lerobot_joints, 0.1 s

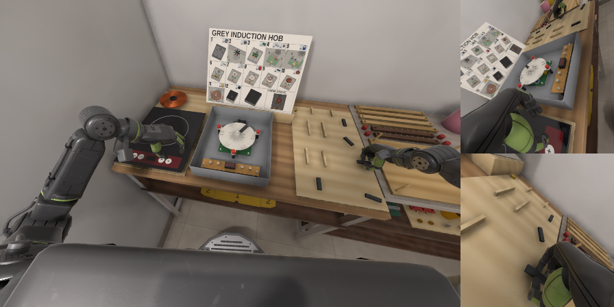R joints 79 87 -106 92 72 -28 24, 448 -525 14, 0 -1 -100, 99 -10 1, 3, tips 18 33 106, 18 58 108, 6 43 71, -10 40 63, -21 39 57. L joints 18 47 -8 124 71 -85 -16, 399 222 108, 3 -1 -100, -59 81 -3, 37, tips 15 -21 124, 23 -73 125, 7 -72 125, -10 -40 66, -22 -39 60. Torso joints 443. Base. Head 3 55. Camera 94 2 551, 57 3 -82, 5 -100 0
{"right_j1.pos": 79.5, "right_j2.pos": 86.5, "right_j3.pos": -105.6, "right_j4.pos": 92.1, "right_j5.pos": 72.0, "right_j6.pos": -28.2, "right_j7.pos": 23.8, "right_grip.pos": 3, "right_thumb_x.pos": 18.1, "right_thumb_y.pos": 33.2, "right_thumb_z.pos": 105.9, "right_index_x.pos": 18.4, "right_index_y.pos": 58.3, "right_index_z.pos": 107.6, "right_middle_x.pos": 6.4, "right_middle_y.pos": 43.5, "right_middle_z.pos": 70.9, "right_ring_x.pos": -9.8, "right_ring_y.pos": 40.0, "right_ring_z.pos": 63.1, "right_little_x.pos": -20.9, "right_little_y.pos": 39.1, "right_little_z.pos": 57.0, "left_j1.pos": 18.0, "left_j2.pos": 47.2, "left_j3.pos": -7.6, "left_j4.pos": 124.3, "left_j5.pos": 71.1, "left_j6.pos": -85.2, "left_j7.pos": -16.0, "left_grip.pos": 38, "left_thumb_x.pos": 14.9, "left_thumb_y.pos": -20.7, "left_thumb_z.pos": 124.3, "left_index_x.pos": 23.2, "left_index_y.pos": -72.7, "left_index_z.pos": 125.4, "left_middle_x.pos": 6.6, "left_middle_y.pos": -72.3, "left_middle_z.pos": 124.8, "left_ring_x.pos": -10.3, "left_ring_y.pos": -40.1, "left_ring_z.pos": 65.8, "left_little_x.pos": -21.7, "left_little_y.pos": -38.8, "left_little_z.pos": 59.5, "t1.pos": 442.9, "forward.pos": 0.0, "left.pos": 0.0, "turn_left.pos": 0.0, "pan.pos": 2.8, "tilt.pos": 54.8}

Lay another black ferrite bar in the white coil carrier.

{"right_j1.pos": 82.5, "right_j2.pos": 88.6, "right_j3.pos": -101.7, "right_j4.pos": 96.4, "right_j5.pos": 72.3, "right_j6.pos": -35.5, "right_j7.pos": 23.6, "right_grip.pos": 0, "right_thumb_x.pos": 17.6, "right_thumb_y.pos": 38.7, "right_thumb_z.pos": 103.6, "right_index_x.pos": 19.4, "right_index_y.pos": 52.1, "right_index_z.pos": 104.5, "right_middle_x.pos": 6.4, "right_middle_y.pos": 43.5, "right_middle_z.pos": 68.5, "right_ring_x.pos": -9.9, "right_ring_y.pos": 40.0, "right_ring_z.pos": 60.6, "right_little_x.pos": -20.0, "right_little_y.pos": 39.1, "right_little_z.pos": 54.5, "left_j1.pos": 17.9, "left_j2.pos": 47.3, "left_j3.pos": -7.6, "left_j4.pos": 124.3, "left_j5.pos": 71.1, "left_j6.pos": -85.1, "left_j7.pos": -16.0, "left_grip.pos": 38, "left_thumb_x.pos": 14.9, "left_thumb_y.pos": -20.8, "left_thumb_z.pos": 124.0, "left_index_x.pos": 23.2, "left_index_y.pos": -73.3, "left_index_z.pos": 125.3, "left_middle_x.pos": 6.7, "left_middle_y.pos": -72.4, "left_middle_z.pos": 124.8, "left_ring_x.pos": -10.3, "left_ring_y.pos": -40.0, "left_ring_z.pos": 65.7, "left_little_x.pos": -21.4, "left_little_y.pos": -38.7, "left_little_z.pos": 59.6, "t1.pos": 443.0, "forward.pos": 0.0, "left.pos": 0.1, "turn_left.pos": 0.0, "pan.pos": 2.8, "tilt.pos": 54.8}
